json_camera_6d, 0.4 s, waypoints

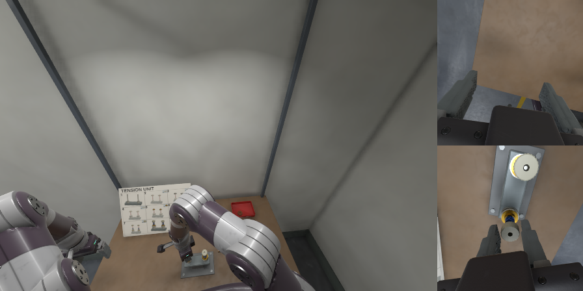R -152 517 690, 1 83 56, 47 49 -73, 33. L -515 462 603, 0 83 56, 97 -13 19, 94. Base. Camera 959, 0 -83 -56
{"right": {"position": [-0.152, 0.517, 0.690], "rotation": [0.882, -0.267, 0.388, 0.471, 0.490, -0.734], "gripper": 0.033}, "left": {"position": [-0.515, 0.462, 0.603], "rotation": [-0.226, -0.543, 0.809, 0.974, -0.126, 0.187], "gripper": 0.094}, "base": [0.000, 0.000, 0.000]}

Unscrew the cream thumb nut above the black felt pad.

{"right": {"position": [-0.151, 0.516, 0.691], "rotation": [0.956, 0.163, -0.244, -0.293, 0.531, -0.795], "gripper": 0.016}, "left": {"position": [-0.515, 0.462, 0.603], "rotation": [-0.225, -0.544, 0.808, 0.974, -0.125, 0.187], "gripper": 0.094}, "base": [0.001, 0.000, 0.000]}
